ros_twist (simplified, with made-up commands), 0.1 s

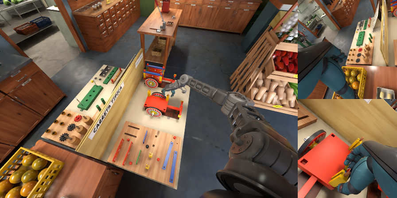R 481 -595 1043, 1 -3 -100, 87 49 -1, 48, tips 15 15 125, 24 78 125, 6 78 125, -10 40 66. L 420 401 1542, 0 0 -100, -88 47 0, 96, tips 15 12 123, 21 -106 124, 4 -106 125, -13 -107 122. Base. Head -48 55. Camera 209 -53 1804, 39 -43 -81, -74 -67 0

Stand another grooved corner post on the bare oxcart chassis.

right_twist: {linear: {x: -0.088, y: 0.199, z: 0.023}, angular: {x: 0.05, y: -0.01, z: 0.54}}
right_gripper: {position: 0.048}
right_thumb: {thumb_x: 0.000, thumb_y: 0.000, thumb_z: 0.000}
right_index: {index_x: 0.000, index_y: 0.000, index_z: 0.000}
right_middle: {middle_x: 0.000, middle_y: 0.000, middle_z: 0.000}
right_ring: {ring_x: 0.000, ring_y: 0.000, ring_z: 0.000}
left_twist: {linear: {x: 0.000, y: 0.000, z: 0.000}, angular: {x: 0.00, y: 0.00, z: 0.00}}
left_gripper: {position: 0.096}
left_thumb: {thumb_x: 0.000, thumb_y: 0.000, thumb_z: 0.000}
left_index: {index_x: 0.000, index_y: 0.000, index_z: 0.000}
left_middle: {middle_x: 0.000, middle_y: 0.000, middle_z: 0.000}
left_ring: {ring_x: 0.000, ring_y: 0.000, ring_z: 0.000}
cmd_vel: {linear: {x: 0.000, y: 0.000}, angular: {z: 0.00}}
head: {pan: 0.00, tilt: 0.00}
